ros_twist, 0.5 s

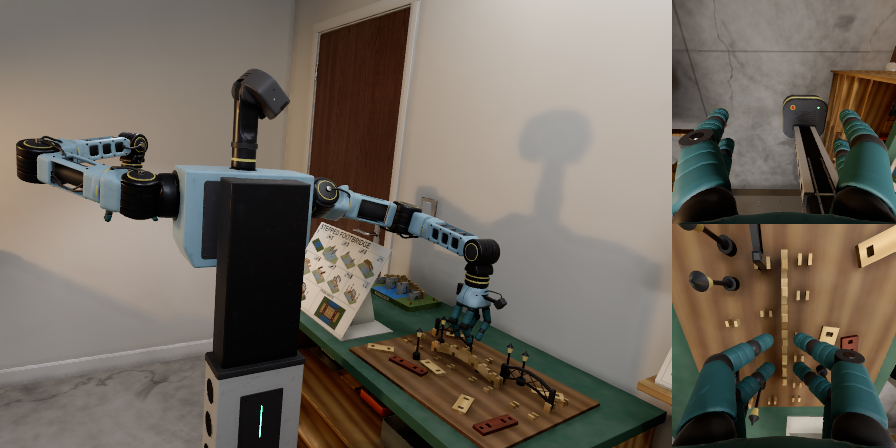R -293 -508 105, 0 1 -100, -6 100 1, 20, tips 18 -18 131, 19 18 131, -19 18 131, -19 -18 131. L 448 209 280, 0 0 -100, 0 -100 0, 112, tips 19 66 131, 19 -66 131, -19 -66 131, -19 66 131. Base. Camera -1061 388 567, 84 -51 -18, -50 -86 9

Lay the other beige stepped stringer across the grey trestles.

right_twist: {linear: {x: 0.001, y: 0.001, z: -0.010}, angular: {x: 0.00, y: 0.00, z: 0.00}}
right_gripper: {position: 0.020}
right_thumb: {thumb_x: 0.000, thumb_y: 0.000, thumb_z: 0.000}
right_index: {index_x: 0.000, index_y: 0.000, index_z: 0.000}
right_middle: {middle_x: 0.000, middle_y: 0.000, middle_z: 0.000}
right_ring: {ring_x: 0.000, ring_y: 0.000, ring_z: 0.000}
left_twist: {linear: {x: 0.001, y: 0.000, z: 0.000}, angular: {x: 0.00, y: 0.00, z: 0.00}}
left_gripper: {position: 0.112}
left_thumb: {thumb_x: 0.000, thumb_y: 0.000, thumb_z: 0.000}
left_index: {index_x: 0.000, index_y: 0.000, index_z: 0.000}
left_middle: {middle_x: 0.000, middle_y: 0.000, middle_z: 0.000}
left_ring: {ring_x: 0.000, ring_y: 0.000, ring_z: 0.000}
cmd_vel: {linear: {x: 0.000, y: 0.000}, angular: {z: 0.000}}
